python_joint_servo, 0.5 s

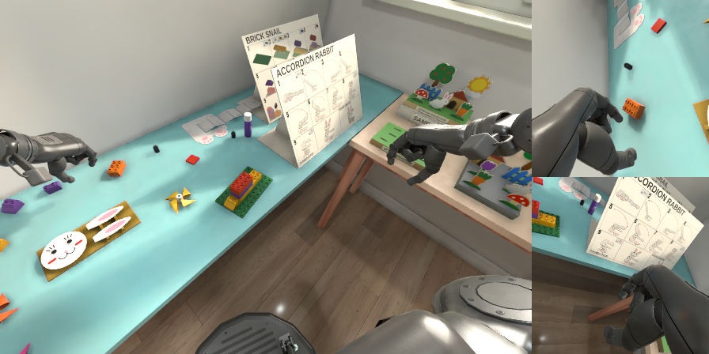R joints 45 138 -52 135 112 -25 6, 300 -439 934, 0 0 -100, 100 0 0, 28, tips 15 17 124, 15 76 125, 6 44 74, -10 40 66, -21 39 60. L joints 100 48 -100 84 84 -42 -12, 637 243 828, 19 19 -96, -69 73 1, 27, tips 15 -17 124, 15 -76 126, 6 -43 74, -10 -40 66, -21 -39 60. Torso joints 194. Base. Camera 139 -32 1272, 56 -28 -78, -38 -92 6
right.servo_j([0.779, 2.413, -0.907, 2.353, 1.953, -0.444, 0.108])
right.gripper.move(0.028)
right.move_thumb(0.015, 0.017, 0.124)
right.move_index(0.015, 0.076, 0.125)
right.move_middle(0.006, 0.044, 0.074)
right.move_ring(-0.010, 0.040, 0.066)
right.move_little(-0.021, 0.039, 0.060)
left.servo_j([1.742, 0.837, -1.754, 1.470, 1.459, -0.734, -0.202])
left.gripper.move(0.027)
left.move_thumb(0.015, -0.017, 0.124)
left.move_index(0.015, -0.076, 0.126)
left.move_middle(0.006, -0.043, 0.074)
left.move_ring(-0.010, -0.040, 0.066)
left.move_little(-0.021, -0.039, 0.060)
torso.move(0.194)
base.move(0.000, 0.000, 0.000)

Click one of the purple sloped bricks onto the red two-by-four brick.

right.servo_j([0.777, 2.413, -0.907, 2.353, 1.953, -0.443, 0.109])
right.move_thumb(0.016, 0.017, 0.124)
right.move_index(0.015, 0.077, 0.125)
left.servo_j([1.561, 0.808, -1.487, 0.967, 1.987, -0.927, -1.326])
left.move_thumb(0.014, -0.018, 0.125)
left.move_middle(0.006, -0.043, 0.073)
left.move_ring(-0.010, -0.041, 0.066)
